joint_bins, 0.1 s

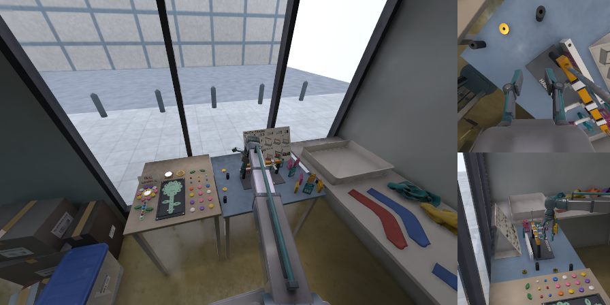R joints 12 94 118 118 9 -89 -65, 755 -109 129, 11 14 -98, 81 -59 1, 42. Torso joints 619. Base. Camera 40 151 823, 78 -18 -60, -22 -98 0

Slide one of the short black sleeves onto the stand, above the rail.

126 121 128 128 138 146 134 111 128 128 128 128
